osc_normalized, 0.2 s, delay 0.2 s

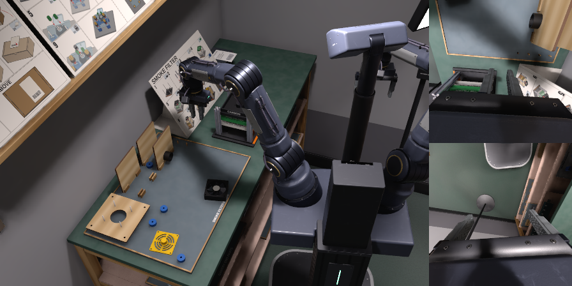R 362 -105 274, 0 0 -100, 0 100 0, 110. L 281 543 191, 0 -1 -100, 26 97 -1, 24. Base. Camera -1021 200 1345, 70 15 -70, 15 -99 -7

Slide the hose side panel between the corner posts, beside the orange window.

[0.000, 0.002, 0.000, 0.000, 0.000, 0.000, -1.00, -0.142, 0.242, 0.011, 0.005, -0.004, 0.012, 0.56, 0.000, 0.000, 0.000]
